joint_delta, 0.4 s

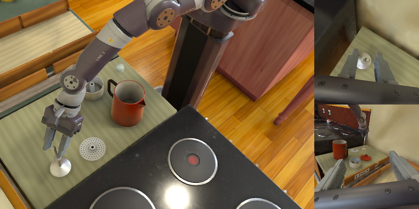R joints 88 70 6 111 -132 -82 156, 233 -351 283, 71 70 -7, 68 -66 33, 94. L joints -12 93 -11 52 -49 24 -105, 710 123 147, 53 21 -82, 36 -93 0, 36. Torso joints 889. Base. Camera 835 505 930, -48 -32 -81, -71 69 15

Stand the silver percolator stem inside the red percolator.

L500501499498502502497465
